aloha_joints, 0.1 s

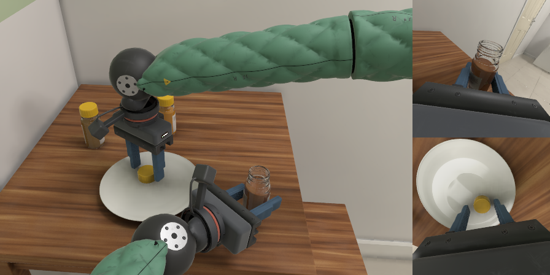R joints 95 30 -107 71 -81 77 -63, 970 -202 782, 0 0 -100, 98 22 0, 55. L joints 70 19 -86 94 132 -18 117, 741 -290 822, 0 -99 -17, -100 0 0, 41. Torso joints 519. Camera 472 75 1266, 61 -53 -59, -65 -76 1
[1.217, 0.337, -1.497, 1.641, 2.295, -0.309, 2.044, 0.37, 1.664, 0.522, -1.873, 1.236, -1.418, 1.351, -1.105, 0.50, 0.519]

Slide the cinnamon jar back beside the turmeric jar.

[1.217, 0.337, -1.497, 1.642, 2.295, -0.309, 2.044, 0.28, 1.703, 0.549, -1.861, 1.284, -1.407, 1.387, -1.062, 0.50, 0.519]
